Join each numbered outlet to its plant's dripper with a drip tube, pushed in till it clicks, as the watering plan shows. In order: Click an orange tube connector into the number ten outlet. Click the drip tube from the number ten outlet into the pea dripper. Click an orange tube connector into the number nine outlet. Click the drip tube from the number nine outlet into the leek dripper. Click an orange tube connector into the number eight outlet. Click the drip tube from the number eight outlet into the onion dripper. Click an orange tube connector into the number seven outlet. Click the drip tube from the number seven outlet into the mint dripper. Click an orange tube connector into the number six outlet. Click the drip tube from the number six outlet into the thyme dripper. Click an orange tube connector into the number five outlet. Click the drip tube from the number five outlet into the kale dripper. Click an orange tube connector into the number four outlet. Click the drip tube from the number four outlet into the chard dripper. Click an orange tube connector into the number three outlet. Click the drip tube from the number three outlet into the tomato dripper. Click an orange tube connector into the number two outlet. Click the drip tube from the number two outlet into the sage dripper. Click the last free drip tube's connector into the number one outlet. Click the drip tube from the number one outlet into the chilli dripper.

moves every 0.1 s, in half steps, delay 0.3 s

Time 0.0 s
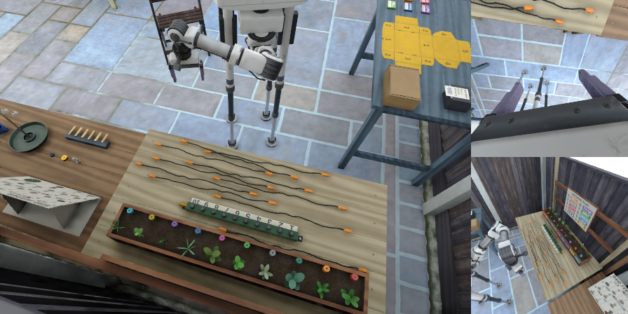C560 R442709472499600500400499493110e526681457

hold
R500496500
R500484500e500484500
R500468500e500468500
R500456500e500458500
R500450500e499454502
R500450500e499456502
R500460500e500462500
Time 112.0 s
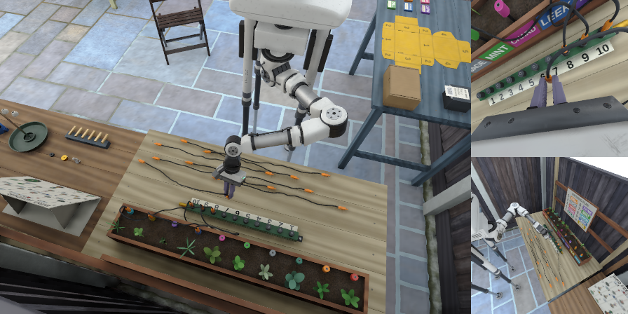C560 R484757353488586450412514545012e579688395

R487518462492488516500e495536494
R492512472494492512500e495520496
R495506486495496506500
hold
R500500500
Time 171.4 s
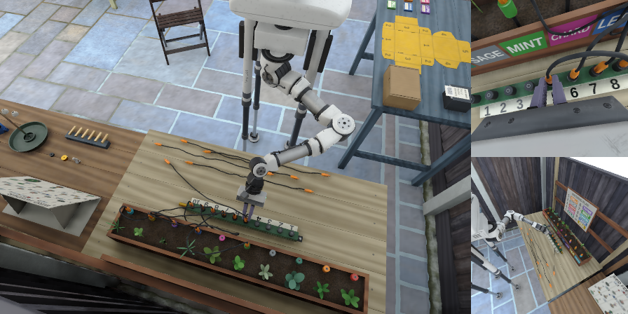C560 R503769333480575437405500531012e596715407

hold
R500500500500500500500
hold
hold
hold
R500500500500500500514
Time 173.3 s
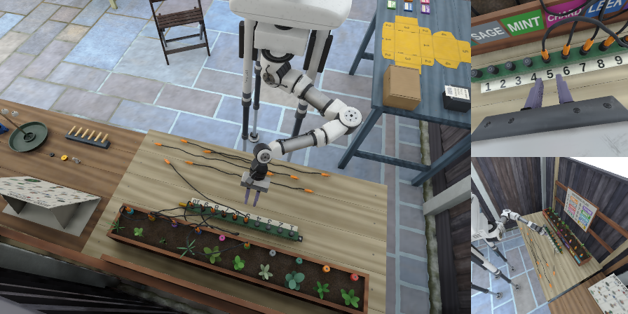C560 R507765350480580444404495528026e603712414

R446492537538500504500
R444494536536500506500
R444494536536500506504e457504465
R444492536538500504500
R444490536536500506500
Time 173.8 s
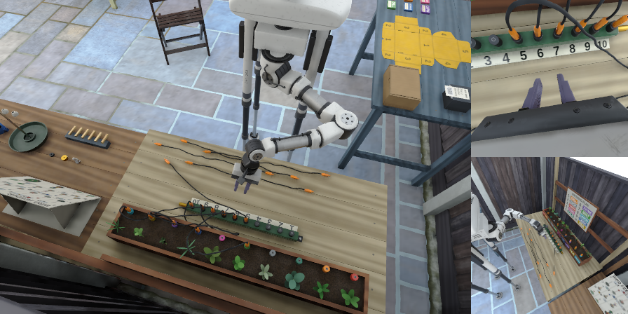C560 R496762363476593474404481522031e595710406

R443492537536500506500
R440492537536498506503
R437492539536496506500e445516473
R435492540536494506500e448516476
R431492541535490504500e441520477
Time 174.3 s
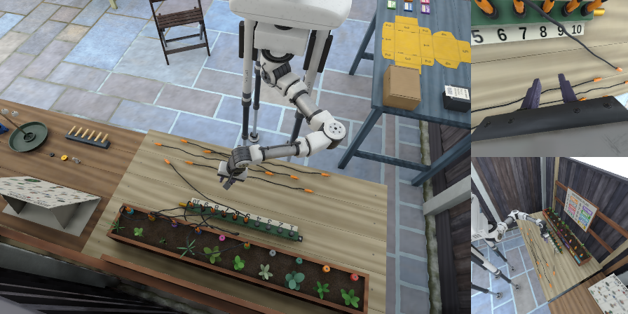C560 R480760373471595507405470513035e582713397

R425494543536488501503e440524479
R420496544534484502500e437524482
R417500546533482501500e439522485
R414502545529478499500
R413504547526476495500
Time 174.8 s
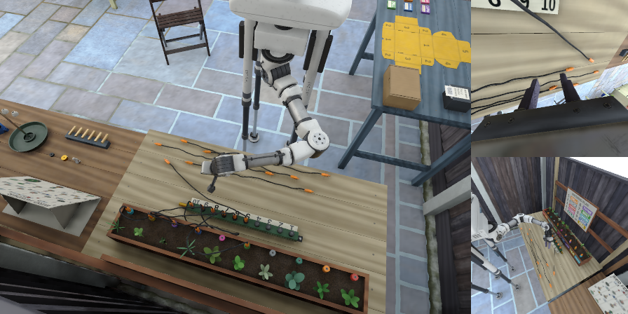C560 R461758384466587536406465495041e567718390

R412508545522472493500
R412510542520470490500e440506492
R413512544518470491500e441502494
R415512543517470490500e440502497
R417516539517468490500e440506499
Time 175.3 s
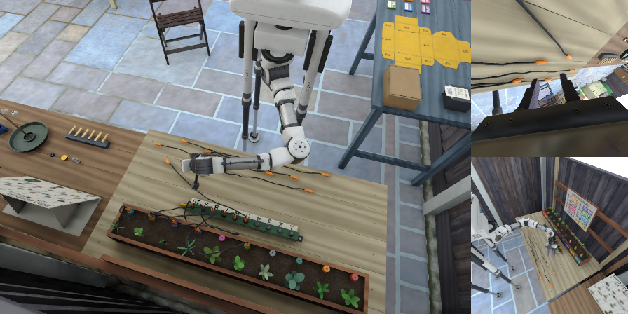C560 R438759396458576549410473466041e550723387

R422520535518468491500e445512503
R439534528519472496500e463524507
R458546521520476497500
R477548509517480500500
R492542503514486502500
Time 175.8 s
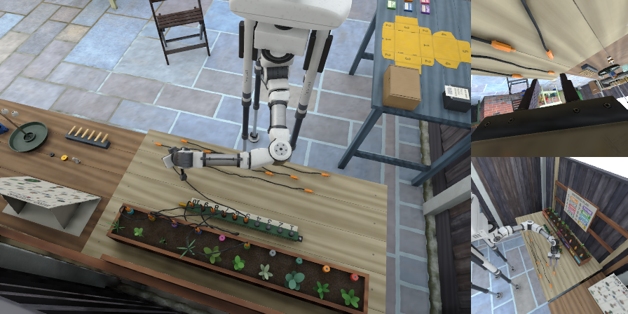C560 R415763407451572550422490438041e533725386

R499524498507492502500
hold
R500500500
hold
R500502500500500500481
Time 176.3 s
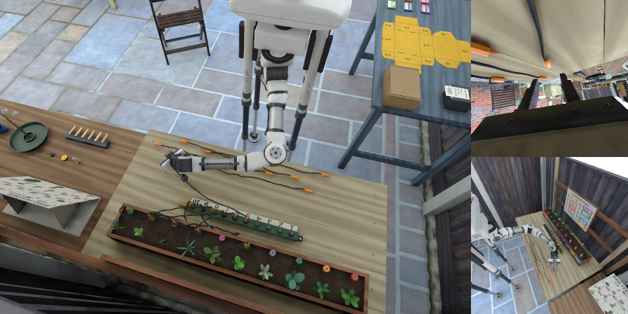C560 R409774410443565551433500426041e531734389

R498516501501502502500
R497534502503504500500
R498540504
R498536501
R500522500
R500508500
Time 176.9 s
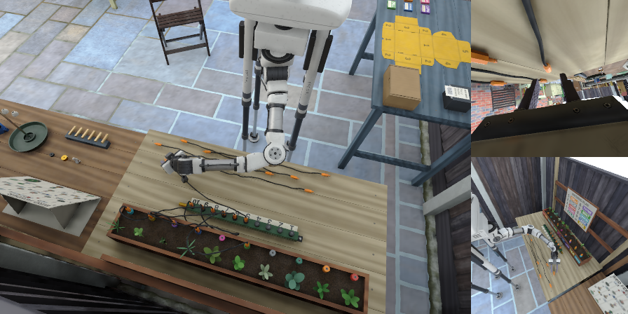C560 R408777410444564552432500427038e531736390

hold
R500500500500500500478
hold
hold
hold
hold
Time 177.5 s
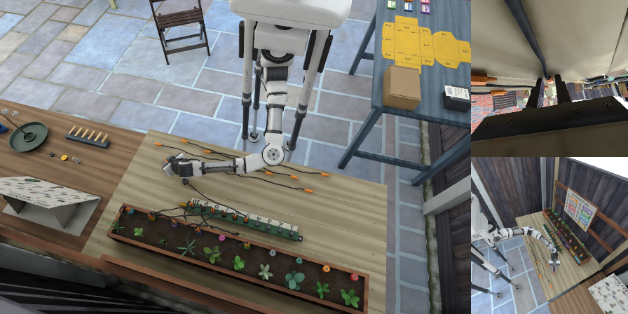C560 R408782410444564553432500427022e530739392

hold
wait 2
R500478500494502499500e497476490
R503452498490506497500e499454481
R516430491485508496500e505440476
R533422484481512494500e518434477
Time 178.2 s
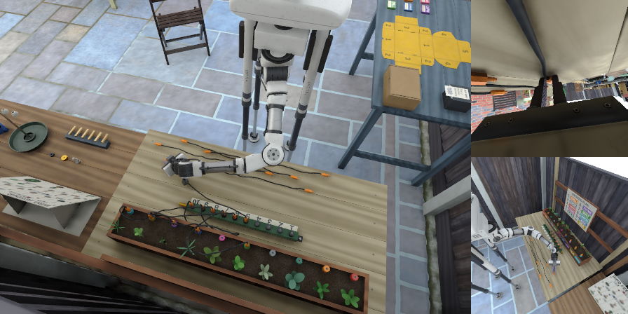C560 R408782410444564553431500427012e530739392

R558432470478514494500e535434480
R578450460475514493500e554444485
R588462455475514493500e565448490
R591468451475514493500e568450495
R592470450475514493500
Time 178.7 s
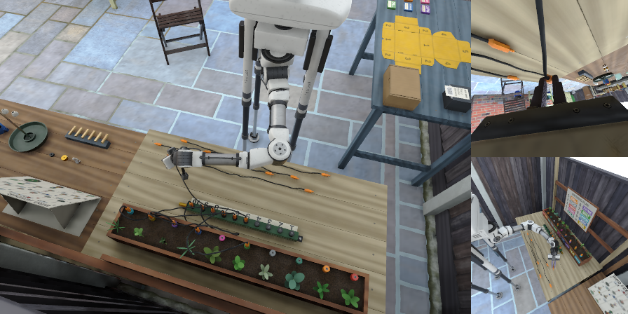C560 R418764405452575545425491435012e534724386

R592470450475514493500
R594470449475514493500e569458509
R594470449477514492500e565456511
R593470451477514492500e566460516
R593472451475514493500e567464520
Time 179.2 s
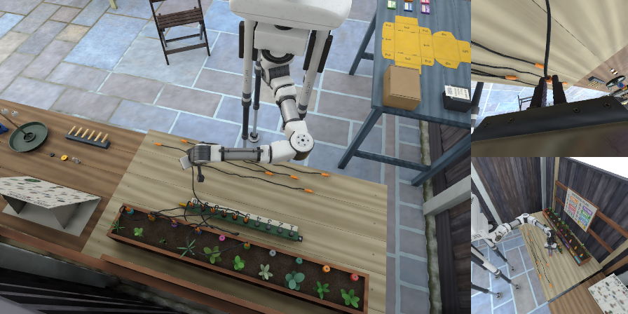C560 R443755392462587531416482448012e552711385

R594472449475514493500e568466525
R594474449475514493500e566470529
R595478447475514493500e566472533
R595480447475514493500e560474535
R595480447475512493500e564478540
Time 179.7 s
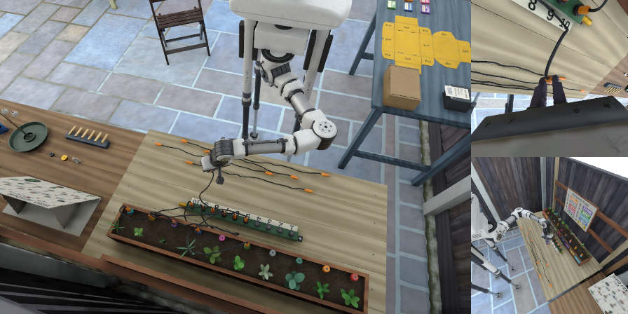C560 R468747379470594515409477465012e571701390

R594482449475512493500e561480542
R594482446475514493500
R594486446475514493500
R595488447475514493500e557496550
R598488448475512493500e553496553
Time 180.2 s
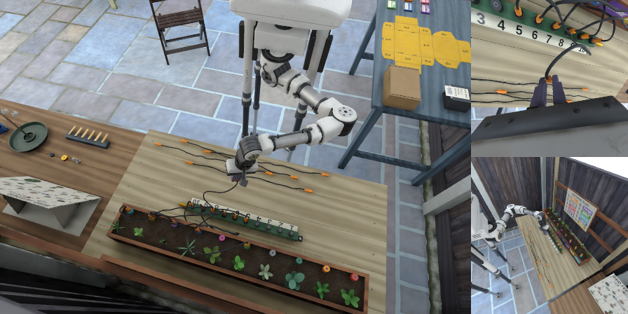C560 R495742365477597496404476482012e589695401

R597490446475512493500e547502550
R594492446475514493500e545506551
R594494446475514493500e543510552
R595494447475512493500e537510550
R597494446475512493500e534512550
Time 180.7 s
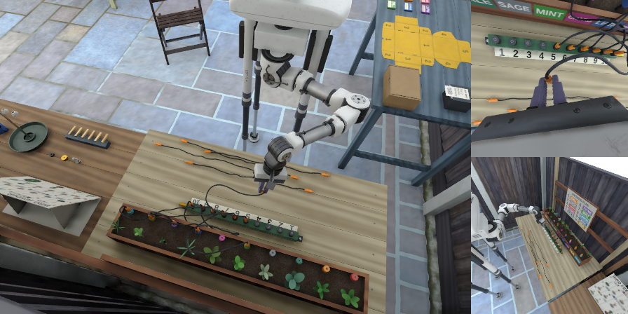C560 R521739350481595476402480500012e604694414

R594492446475514493500
R588492441475514493500
R579496435475512493500e515524524
R555500423478510494500e500516500
R529506414482508496500e487512475
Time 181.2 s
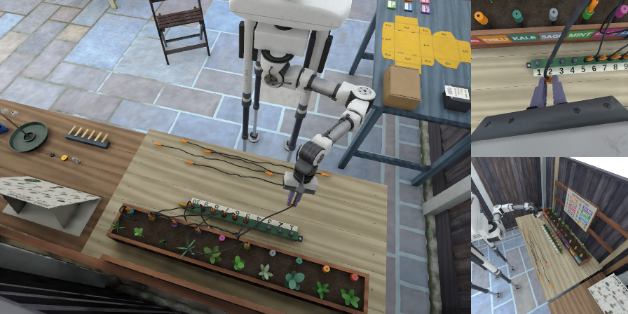C560 R547737336482589458402488517012e614698428

R502510414485506496500
R483510416490506497500
R474510417492504499500
R472512419492502499500e457504445
R471514420493502498500e453502445
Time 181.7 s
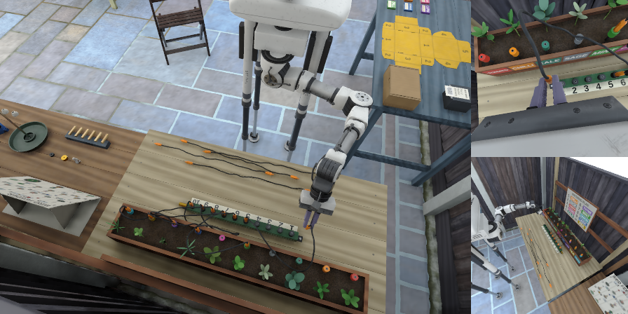C560 R557738314482581445404496526012e612703426

R472512424493504498500e450504445
R474510437494504499500e458508459
R481506454e465502466
R488502477497500500500
hold
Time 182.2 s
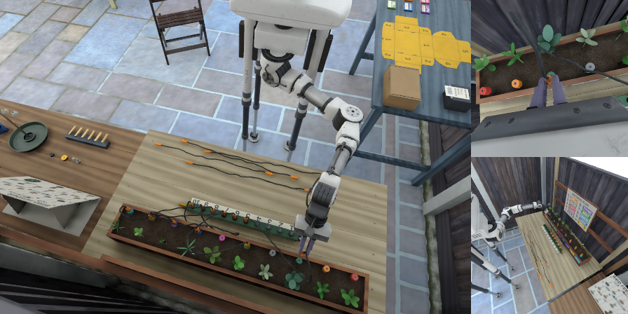C560 R550741293481578441405500530012e600705410

R497498500
hold
hold
hold
R501502502
R502506503
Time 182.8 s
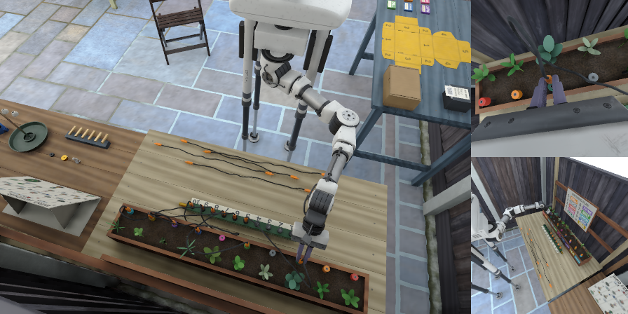C560 R548741288481577440405500530012e596705406

R502508506
R502508506
R502508506
R502508506
R502510506
R501510502
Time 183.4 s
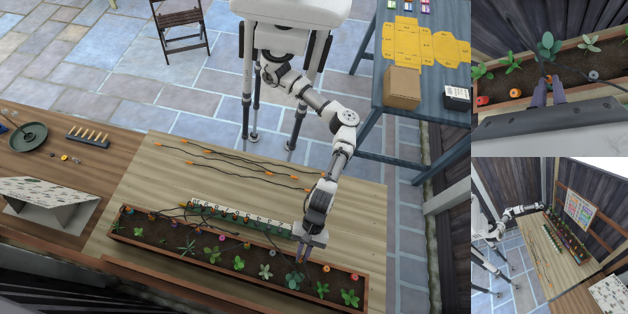C560 R549743290481577440405500530012e597706407

R500510500
R500512500
R500512500
R500514500
R500518500
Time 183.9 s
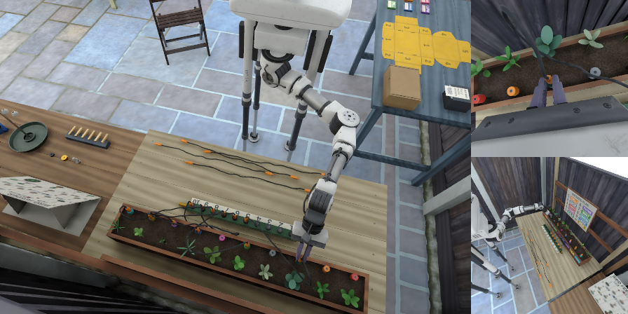C560 R549746290481577440405500530012e597708408

R500522500504500499500
R500526500506500498500
R499528498
R499532498
R499536498506500498500
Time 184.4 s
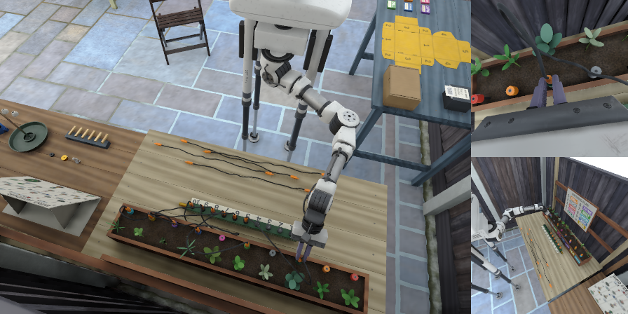C560 R549746291481577439405500530012e598709408

R500540500509500498500
R500544500
R500548500
R499552498510500497500
R499504496500500500500
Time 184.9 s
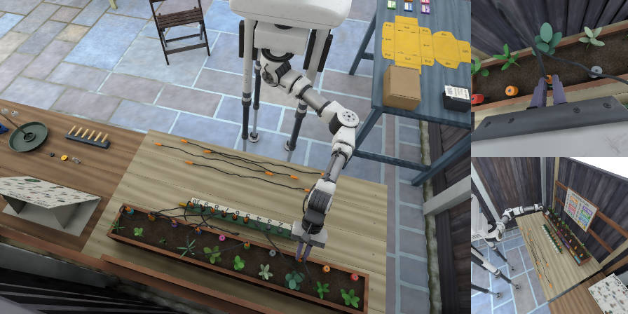C560 R549747291481577439405500530012e597710408

R499498496500500500500
hold
hold
hold
hold
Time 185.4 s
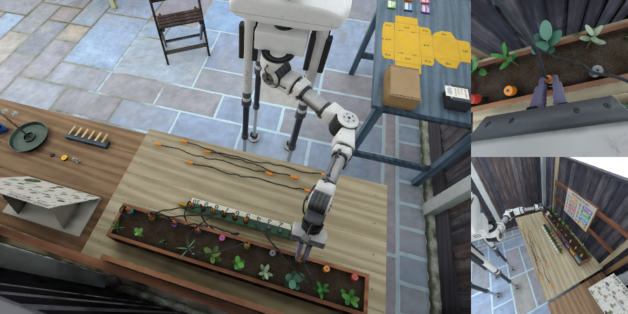C560 R549748291481577439405500530012e598711408

R500494497
R499490496
hold
hold
R500500500500500500500
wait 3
R500500500500500500513
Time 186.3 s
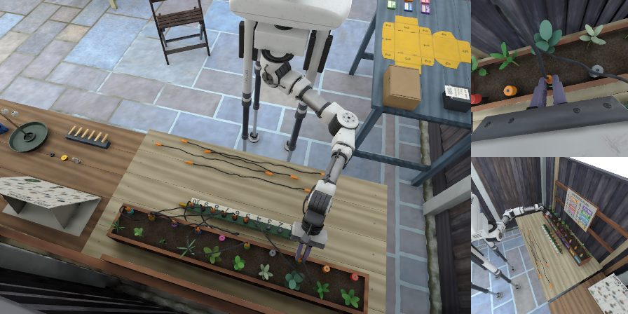C560 R549748291481578440405500530012e597710408

hold
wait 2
R503498508498500501500
R509494526497500500500
R518490549500502497500
R524488574504506492500e548488552
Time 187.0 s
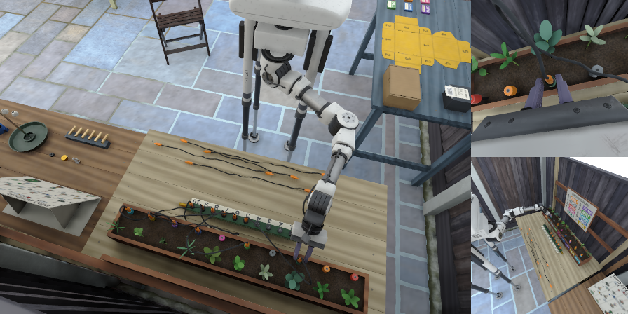C560 R549748291481577440405500530025e597710408

R529488588507512485500e549474553
R533490595511518477500e545468554
R532492598515520474500e539466553
R533494595515522474500e534460550
R532498591515522474503
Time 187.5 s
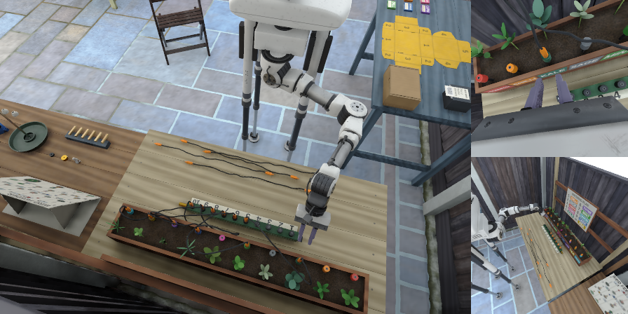C560 R555746308484580443407507536025e607708418

R528502581517522473500
R521508569516522471506
R517514557516522471500e505464514
R514518549515522474509e502462509
R512520543515522474500e498470501
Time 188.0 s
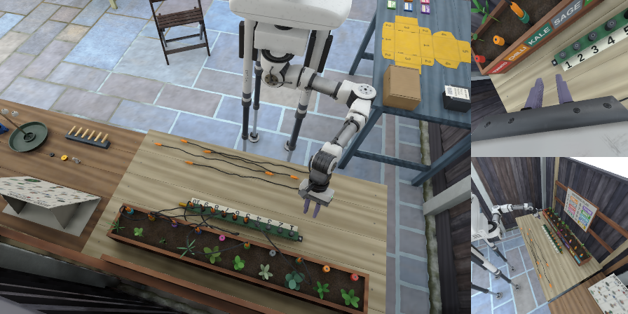C560 R563745332495590457420523556025e616699431

R511520539514522472512e495474496
R508522538514522472500
R510520540514520472500
R511518539514520472500
R510520537514522472504
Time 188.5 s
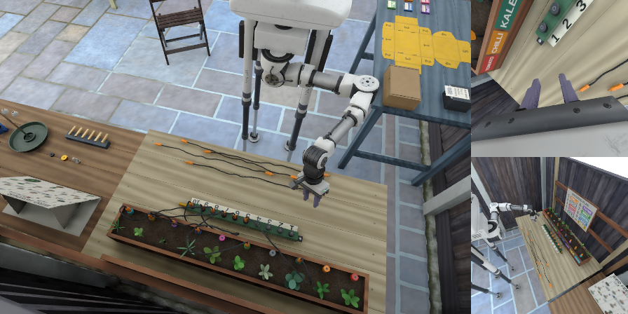C560 R566750345512594468441532574037e616691433

R510520537515522474500
R508520538515520474500
R510518537514520472500e488476487
R510518537514522472500e485472486
R510518537514522472500
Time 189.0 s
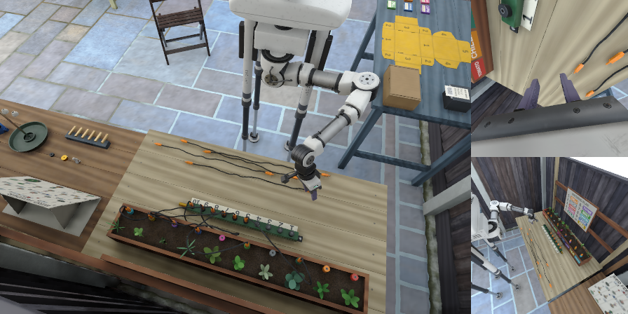C560 R569755355530592477466533588041e614685432

R512518536513520473500
R512518536513520473500
R508520534515520474500
R507522527515520474500
R507524520514520475500
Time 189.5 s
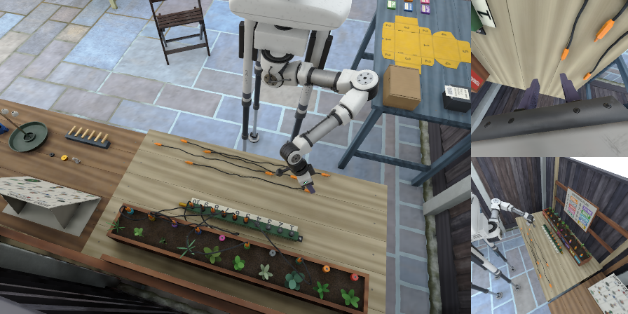C560 R572760365549585480492527596041e610679428

R505528511514520475500
R505532504514520475500
R503534500512518476500
R503530500509516478500
R502522499508514484500
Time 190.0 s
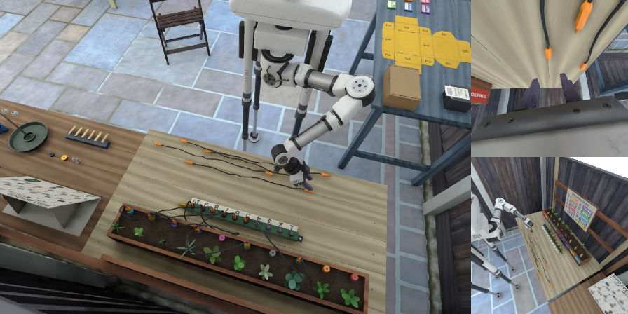C560 R574767371565573480516512598041e605678420

R502514499506508488500
hold
R500502500500502500500
hold
R500500500500500500500
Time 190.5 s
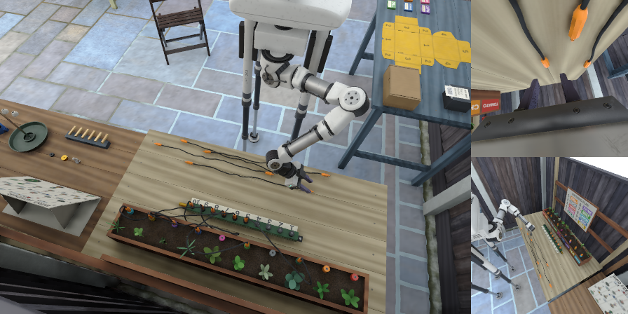C560 R575773371574564477529501596041e599682412

R500508500500498500481
R499526498503496500500e493516488
R500538497503494500500e490526483
R499538498
R500530500
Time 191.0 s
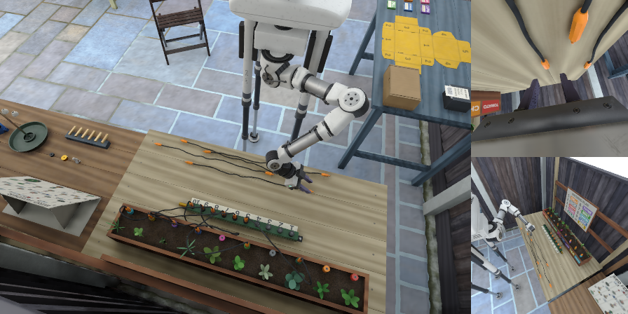C560 R575774371573564478528501596041e598683411

R500514500
hold
R500500500500500500478
hold
hold
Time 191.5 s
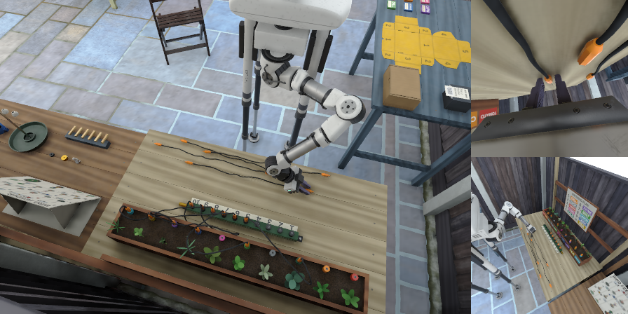C560 R575782370574564480526500597022e597688408

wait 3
R498488501498496507500
R498474501492490513500
R498460501489484518500
R496452501488482524500
R493452498486480525500
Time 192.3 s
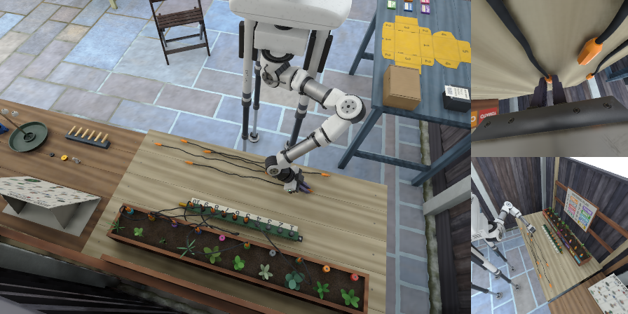C560 R574781370573565480525501597012e598688409

R489456495486480525500
R480466493486480525500
R470474490487480527500e511496519
R462482486487478527500
R457486482486478528500
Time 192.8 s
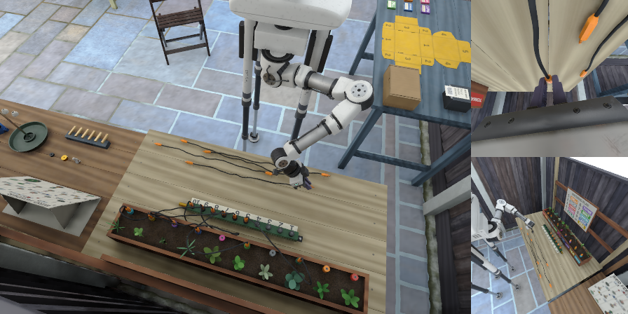C560 R573769370561578483507516598012e606682420

R454490482486478528500
R453490480486478528500
R453488480486478528500
R453488480485478526500
R453490480483478527500
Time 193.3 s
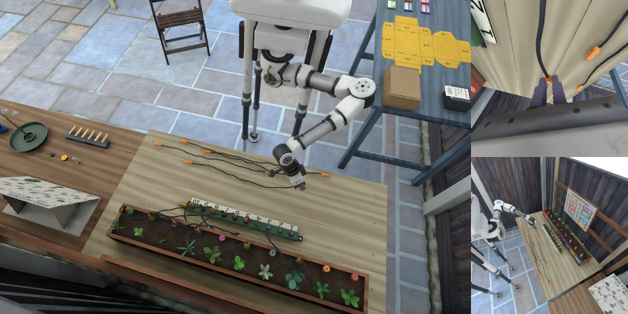C560 R562764366543589483481528594012e609684423

R453490480484480529500
R453490480486480528500e502524499
R452490478486478528500e499524496
R452490478486478528500e500524497
R453490480486478528500e502528499
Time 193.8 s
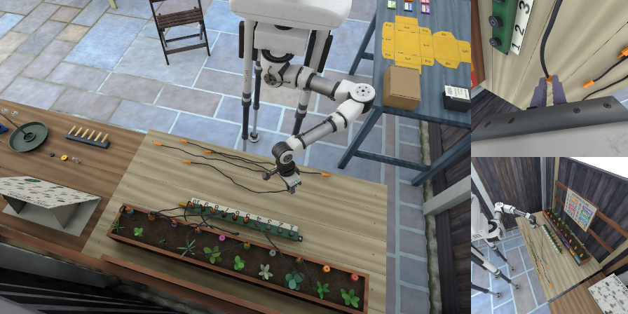C560 R550761361523594476455532583012e610692423

R453490480486480528500
R452490478483480527500
R453492477483478527500
R453492477486478528500
R454494474486478528500
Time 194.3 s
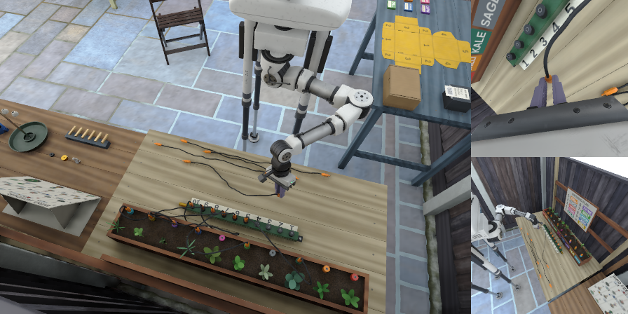C560 R537758355505594466431528567012e610699422

R454496472486480528500
R458502464485480526500
R461510454486480525500e482544486
R466522443488482524500e479546485
R471528437488484521500e477548485
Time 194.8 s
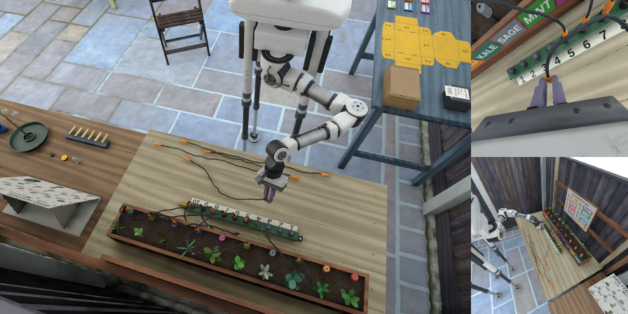C560 R524756348489587452414516548012e608710420

R478528447490486517500
R485520459493490510500
R493510478496496505500
R500504493
hold
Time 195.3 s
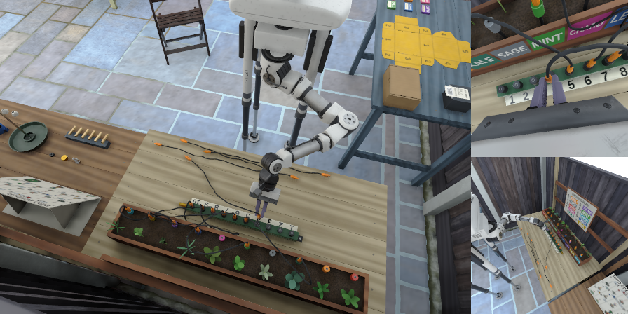C560 R516762333481578441405502532012e603722416

hold
hold
hold
hold
hold
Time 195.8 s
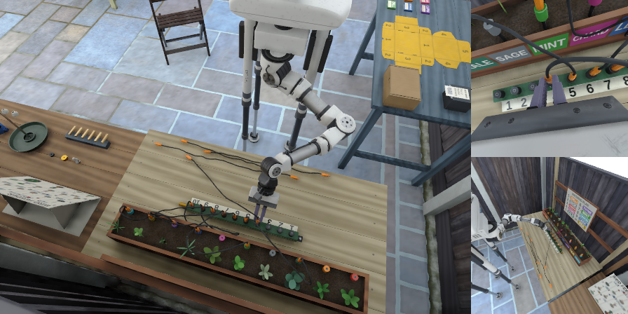C560 R515763330481577439405500530012e601724416

hold
R500502500498500501500
R500506500
R498508501498500501500
R500508500497500500500
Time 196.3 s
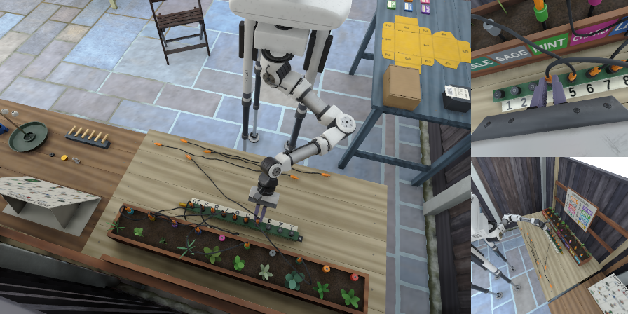C560 R515763330481577439405500530012e601724416

R500510500497500500500
R500512500498500501500
R500512500
R500512500
R500510500502500499500
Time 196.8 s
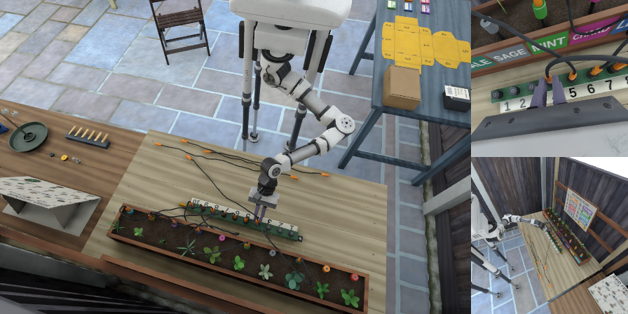C560 R515765330480576438405500530012e601727416

R500512500
R500516500504500499500
R500520500
R500522500
R500524500504500499500
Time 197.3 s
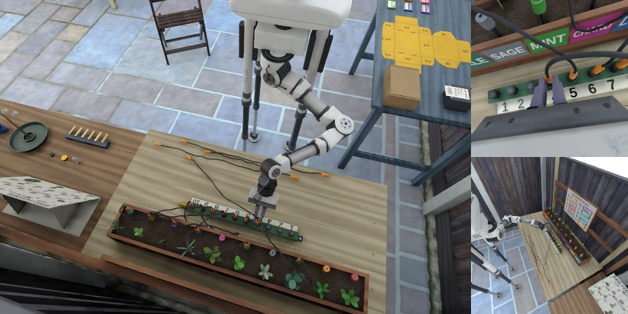C560 R515767330480575437405500530012e601728417

R498528501506500498500e495498494
R498532501
R498536501508500497500
R500540500510500497500
R500540503
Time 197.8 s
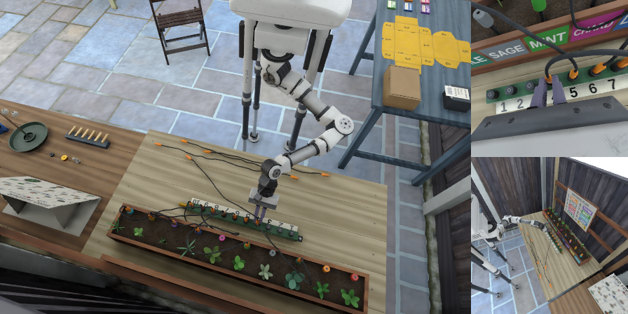C560 R515768331480575437405500530012e601729417

R500542503
R500504497500500500500
hold
hold
hold
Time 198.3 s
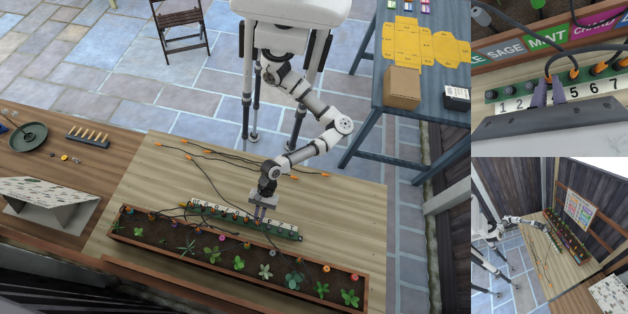C560 R515770330480574436405500531012e601729418

hold
hold
hold
R500500497
R500498497
hold
